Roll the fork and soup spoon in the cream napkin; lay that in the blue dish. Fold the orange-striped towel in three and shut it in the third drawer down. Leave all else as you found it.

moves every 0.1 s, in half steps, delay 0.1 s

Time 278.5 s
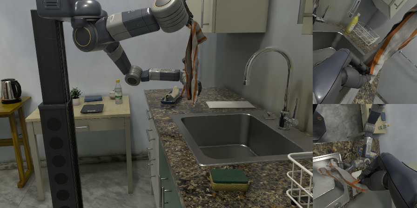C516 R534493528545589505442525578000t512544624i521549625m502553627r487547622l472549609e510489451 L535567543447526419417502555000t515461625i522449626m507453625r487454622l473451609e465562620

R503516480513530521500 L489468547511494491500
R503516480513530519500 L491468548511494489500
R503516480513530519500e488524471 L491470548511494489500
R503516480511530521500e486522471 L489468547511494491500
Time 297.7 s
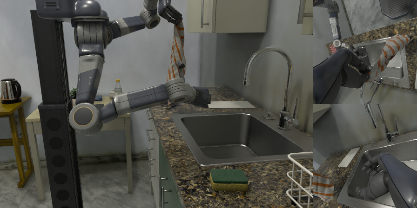C516 R540566507489542590599500512043t515518625i521576626m504576626r488576621l472579609e446567442 L525490557572569510548440564000t514457623i522448626m508450627r487454622l473451609e492483625

hold
hold
hold
hold
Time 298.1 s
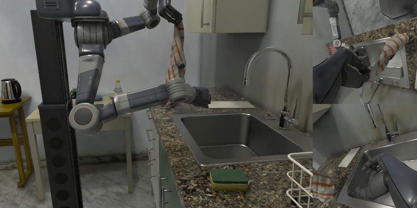C516 R540566507489542590599500512043t515518625i521576626m504576626r488576621l472579609e446567442 L525490557572569510548440564000t515457623i522448626m508450627r487454622l473451609e492483625

hold
hold
hold
hold
hold
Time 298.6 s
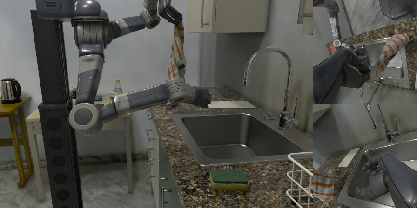C516 R540566507489542590599500512043t515518625i521576626m504576626r488576621l472579609e446567442 L525490557572569510548440564000t515457623i522448626m508450627r487454622l473451609e492483625

hold
hold
hold
hold
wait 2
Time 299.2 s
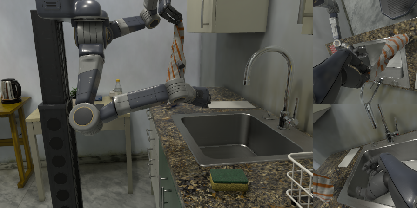C516 R540566507489542590599500512043t515518625i521576626m504576626r488576621l472579609e446567442 L525490557572569510548440564000t515457623i522448626m508450627r487454622l473451609e492483625

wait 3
L492500500494504492500
L490500499487510485500
L490500501485512483500
L492502502485510483500
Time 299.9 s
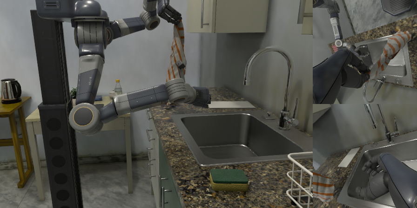C516 R540566506489542590599500512043t515518625i521576626m504576626r488576621l472579609e446567442 L525490556577564502547441565000t515457623i522448626m508450627r487454622l473451609e491487629

L492502500485510481500e488532527
L492502498485510483500
L492502498485510483500
L492502500485512483500
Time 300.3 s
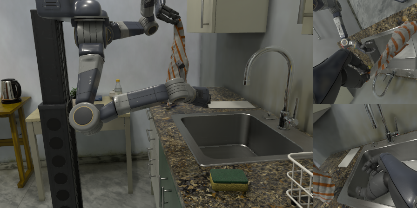C516 R540566507489542590599500512043t515518625i521576626m504576626r488576621l472579609e445567442 L524490555584552489544442569000t515457623i522448626m508450627r487454622l473451609e489495634

L492500500487512483500
L492502500487510483500
L492502498485510483500
L494502498485512483500
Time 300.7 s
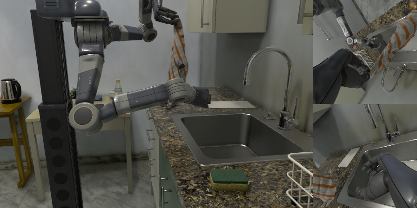C516 R540566507489542590599500512043t515518625i521576626m504576626r488576621l472579609e446567442 L523490555589539477543444571000t515457623i522448626m508450626r487454622l473451609e487506637

L494502498485512483500
L494502500485510481500
L492502498487510481500
L492502498487512485500
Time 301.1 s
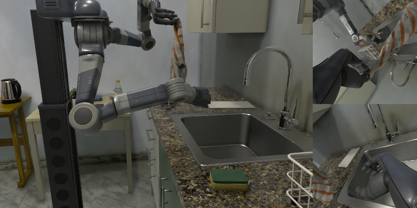C516 R540566507489542590599500512043t515518625i521576626m504576626r488576621l472579609e446567442 L522490554591524466541447574000t515457623i522447626m508450626r487454622l473451609e484518638

L494502500488518495500
L496500500490524503500
L498498500492526508500
L498498500493526510500
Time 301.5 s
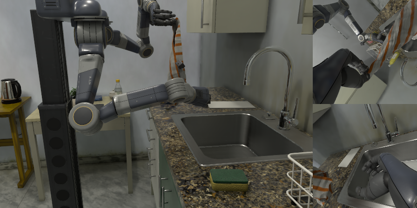C516 R540566507489542590599500512043t515518625i521576626m504576626r488576621l472579609e446567442 L521490553586518451551452571000t515457623i522447626m508450626r487454622l473451609e483527637

L498500502493526510500e500516492
L498498502492526508500
L498498502492526508500
L498500500494526508500
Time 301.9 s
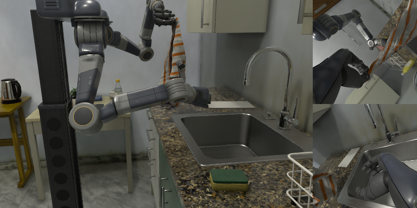C516 R540566507489542590599500512043t515518625i521576626m504576626r488576621l472579609e446567442 L521490552573520434567460562000t515457623i522449626m508450626r487454622l473451609e483531634

L498500498493526510500
L498498498491526510500
L498498500492526508500
L498500500494526508500
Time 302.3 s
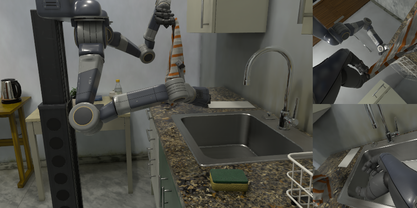C516 R540566507489542590599500512043t515518625i521576626m504576626r488576621l472579609e445567442 L521490552557520420581468549000t515457623i522449626m508450626r487454622l473451609e486533630

L498500500494526508500
L498500500491526510500
L500500498491526510500e513498483
L500500498494524508500
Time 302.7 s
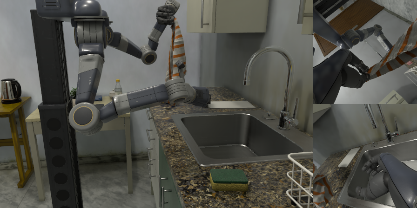C516 R540566507489542590599500512043t515518625i521576626m504576626r488576621l472579609e445567442 L520490551538518409591476534000t515457623i522449626m508450626r487454622l473451609e489533626

L498498500496514504500
L496498500
hold
hold
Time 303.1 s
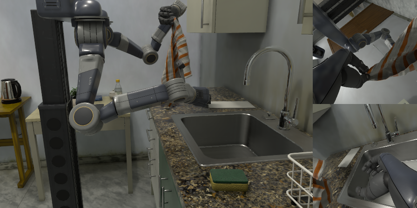C516 R540566507489542590599500512043t515518625i521576626m504576626r488576621l472579609e445567442 L520490550530516406594480526000t515457623i522449626m508450626r487454622l473451609e490533624

hold
hold
hold
hold
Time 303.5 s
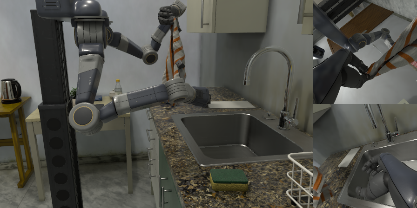C516 R540566507489542590599500512043t515518625i521576626m504576626r488576621l472579609e446567442 L520490551530516406594479526000t515457623i522449626m508450626r487454622l473451609e490533624

hold
hold
hold
hold
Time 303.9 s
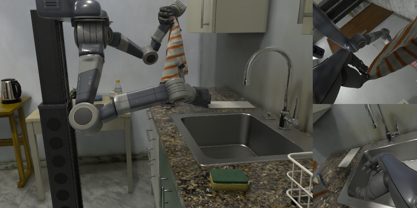C516 R540566507489542590599500512043t515518625i521576626m504576626r488576621l472579609e445567442 L520490551530517406594479526000t515457623i522449626m508450626r487454622l473451609e490533624

hold
hold
hold
hold
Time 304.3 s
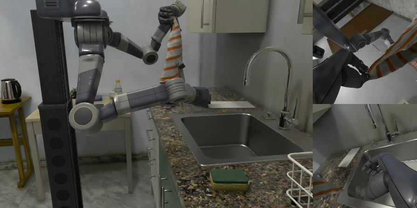C516 R540566507489542590599500512043t515518625i521576626m504576626r488576621l472579609e446567442 L520490550530516406594479526000t515457623i522449626m508450626r487454622l473451609e490533624

hold
hold
hold
hold
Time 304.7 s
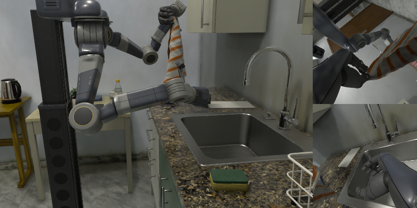C516 R540566507489542590599500512043t515518625i521576626m504576626r488576621l472579609e445567442 L520490550530516406594479526000t515457623i522449626m508450626r487454622l473451609e490533624

hold
hold
hold
hold
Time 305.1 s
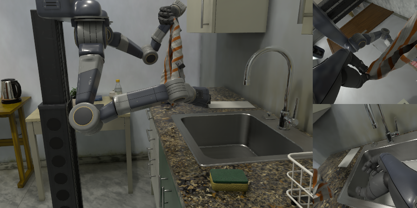C516 R540566507489542590599500512043t515518625i521576626m504576626r488576621l472579609e446567442 L520490551530517406594479526000t515457623i522449626m508450626r487454622l473451609e490533624

hold
hold
hold
hold
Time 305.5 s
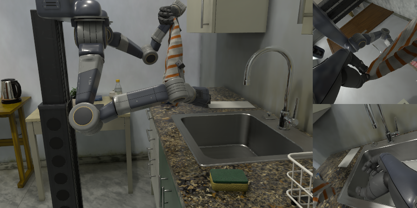C516 R540566507489542590599500512043t515518625i521576626m504576626r488576621l472579609e446567442 L520490551530516406594479526000t515457623i522449626m508450626r487454622l473451609e490533624

hold
hold
hold
hold
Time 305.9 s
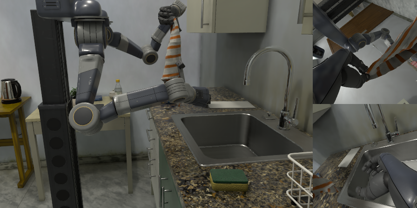C516 R540566507489542590599500512043t515518625i521576626m504576626r488576621l472579609e446567442 L520490550530517406594479526000t515457623i522449626m508450626r487454622l473451609e490533624

hold
hold
hold
hold
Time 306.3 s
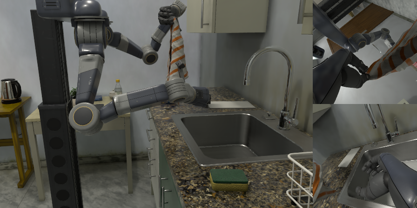C516 R540566507489542590599500512043t515518625i521576626m504576626r488576621l472579609e445567442 L520490550530516406594479526000t515457623i522449626m508450626r487454622l473451609e490533624

hold
hold
hold
hold
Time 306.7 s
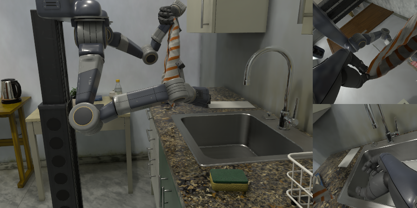C516 R540566507489542590599500512043t515518625i521576626m504576626r488576621l472579609e446567442 L520490551530516406594479526000t515457623i522449626m508450626r487454622l473451609e490533624

hold
hold
hold
hold
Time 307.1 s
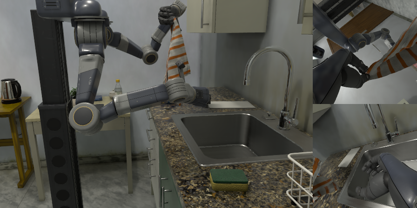C516 R540566507489542590599500512043t515518625i521576626m504576626r488576621l472579609e446567442 L520490550530517406594479526000t515457623i522449626m508450626r487454622l473451609e490533624

hold
hold
hold
hold
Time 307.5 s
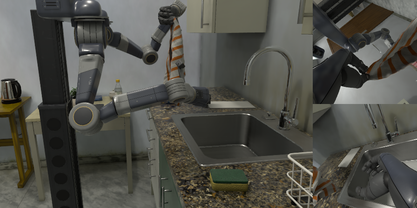C516 R540566507489542590599500512043t515518625i521576626m504576626r488576621l472579609e446567442 L520490550530516406594479526000t515457623i522449626m508450626r487454622l473451609e490533624

hold
hold
hold
hold
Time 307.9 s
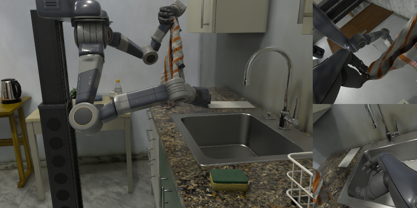C516 R540566507489542590599500512043t515518625i521576626m504576626r488576621l472579609e446567442 L520490551530516406594479526000t515457623i522449626m508450626r487454622l473451609e490533624

hold
hold
hold
hold
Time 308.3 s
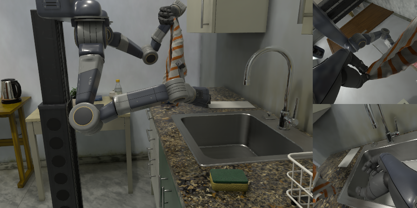C516 R540566507489542590599500512043t515518625i521576626m504576626r488576621l472579609e445567442 L520490551530517406594479526000t515457623i522449626m508450626r487454622l473451609e490533624

hold
hold
hold
hold
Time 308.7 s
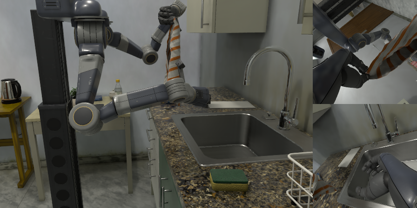C516 R540566507489542590599500512043t515518625i521576626m504576626r488576621l472579609e445567442 L520490550530516406594479526000t515457623i522449626m508450626r487454622l473451609e490533624

hold
hold
hold
hold
